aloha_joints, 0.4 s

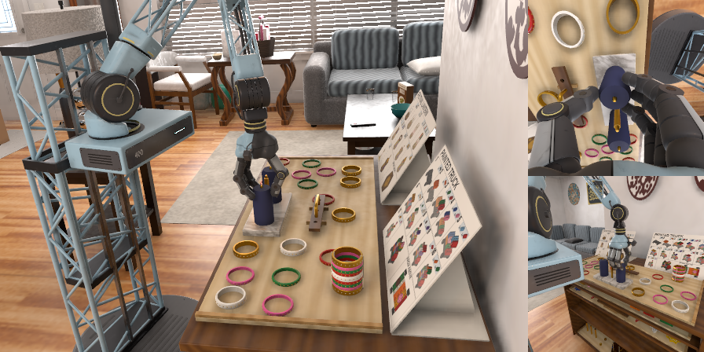R joints -60 41 -57 138 68 37 121, 478 77 140, 1 0 -100, -99 -11 0, 54, tips 0 -41 176, 30 18 178, 0 36 178, -30 21 179. Torso joints 574. Base. Camera 1045 -1046 723, -41 82 -40, 91 41 -7
[-1.043, 0.720, -1.001, 2.415, 1.179, 0.644, 2.119, 0.35, 0.000, -0.041, 0.176, 0.030, 0.018, 0.178, 0.000, 0.036, 0.178, -0.030, 0.021, 0.179, 0.574, 0.000, 0.000, 0.000]

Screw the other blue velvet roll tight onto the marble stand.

[-1.046, 0.715, -1.005, 2.415, 1.173, 0.644, 2.120, 0.37, 0.000, -0.042, 0.176, 0.030, 0.019, 0.178, 0.000, 0.037, 0.178, -0.030, 0.022, 0.179, 0.574, 0.000, 0.000, 0.000]
